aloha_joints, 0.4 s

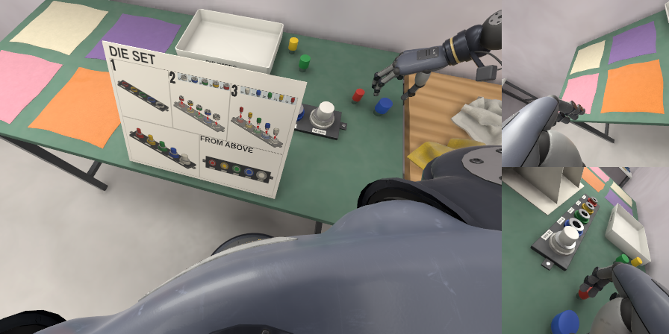R joints 51 97 -74 86 137 -56 -84, 389 -537 92, 0 0 -100, 61 79 0, 58, tips 15 10 124, 24 83 125, 6 83 125, -10 40 66, -22 39 60. L joints 32 79 3 113 79 -93 22, 454 435 333, 0 0 -100, -100 0 0, 96, tips 15 12 123, 21 -106 124, 4 -106 125, -13 -107 122, -28 -104 102. Torso joints 737. Base. Head -20 66. Camera 106 -20 575, 38 -14 -91, -34 -94 0
[0.553, 1.371, 0.056, 1.978, 1.372, -1.615, 0.386, 1.00, 0.015, 0.012, 0.123, 0.021, -0.106, 0.124, 0.004, -0.106, 0.125, -0.013, -0.107, 0.122, -0.028, -0.104, 0.102, 0.895, 1.687, -1.298, 1.504, 2.385, -0.984, -1.458, 0.61, 0.015, 0.010, 0.124, 0.024, 0.083, 0.125, 0.006, 0.083, 0.125, -0.010, 0.040, 0.066, -0.022, 0.039, 0.060, 0.737, 0.000, 0.000, 0.000, -0.347, 1.150]

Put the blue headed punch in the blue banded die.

[0.549, 1.372, 0.060, 1.979, 1.373, -1.615, 0.386, 1.00, 0.015, 0.012, 0.123, 0.021, -0.106, 0.124, 0.004, -0.106, 0.125, -0.013, -0.107, 0.122, -0.028, -0.104, 0.102, 0.853, 1.632, -1.359, 1.421, 2.448, -0.933, -1.564, 0.61, 0.015, 0.009, 0.124, 0.024, 0.083, 0.125, 0.006, 0.083, 0.125, -0.010, 0.040, 0.065, -0.021, 0.039, 0.060, 0.737, 0.000, 0.000, 0.000, -0.347, 1.149]
